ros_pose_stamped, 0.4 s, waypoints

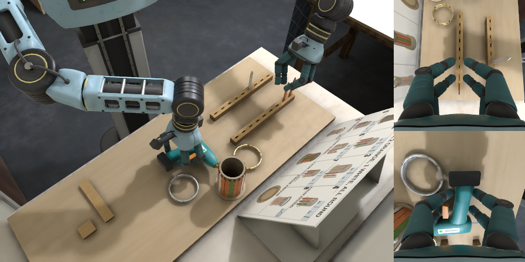R 482 21 58, -4 -14 -99, -97 -22 7, 30, tips 19 -17 131, 19 29 131, -19 26 131, -19 -38 131. L 443 363 123, 15 -53 -84, -97 -26 0, 14, tips 18 15 131, 19 -15 131, -19 -15 131, -19 15 131. Base. Camera 893 -107 777, -52 23 -82, 43 90 -3
right_pose: {position: {x: 0.4819, y: 0.0208, z: 0.0584}, orientation: {x: 0.781, y: -0.621, z: 0.030, w: 0.066}}
right_gripper: {position: 0.0296}
right_thumb: {thumb_x: 0.0188, thumb_y: -0.0166, thumb_z: 0.1309}
right_index: {index_x: 0.0186, index_y: 0.0292, index_z: 0.1309}
right_middle: {middle_x: -0.0186, middle_y: 0.0259, middle_z: 0.1309}
right_ring: {ring_x: -0.0186, ring_y: -0.0378, ring_z: 0.1308}
left_pose: {position: {x: 0.4431, y: 0.3625, z: 0.1234}, orientation: {x: 0.761, y: -0.583, z: 0.228, w: 0.172}}
left_gripper: {position: 0.0136}
left_thumb: {thumb_x: 0.0184, thumb_y: 0.0152, thumb_z: 0.1309}
left_index: {index_x: 0.0186, index_y: -0.0146, index_z: 0.1309}
left_middle: {middle_x: -0.0186, middle_y: -0.0146, middle_z: 0.1307}
left_ring: {ring_x: -0.0186, ring_y: 0.0151, ring_z: 0.1310}
base: {forward: 0.0000, left: 0.0000, turn_left: 0.000}

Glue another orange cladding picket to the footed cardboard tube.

right_pose: {position: {x: 0.4818, y: 0.0209, z: 0.0590}, orientation: {x: 0.781, y: -0.621, z: 0.029, w: 0.065}}
right_gripper: {position: 0.0137}
right_thumb: {thumb_x: 0.0178, thumb_y: -0.0056, thumb_z: 0.1269}
right_index: {index_x: 0.0206, index_y: 0.0119, index_z: 0.1270}
right_middle: {middle_x: -0.0146, middle_y: 0.0077, middle_z: 0.1249}
right_ring: {ring_x: -0.0176, ring_y: -0.0198, ring_z: 0.1278}
left_pose: {position: {x: 0.4430, y: 0.3625, z: 0.1235}, orientation: {x: 0.761, y: -0.583, z: 0.228, w: 0.172}}
left_gripper: {position: 0.0023}
left_thumb: {thumb_x: 0.0184, thumb_y: 0.0088, thumb_z: 0.1309}
left_index: {index_x: 0.0186, index_y: -0.0086, index_z: 0.1310}
left_middle: {middle_x: -0.0186, middle_y: -0.0094, middle_z: 0.1307}
left_ring: {ring_x: -0.0186, ring_y: 0.0088, ring_z: 0.1311}
base: {forward: -0.0001, left: 0.0001, turn_left: 0.000}
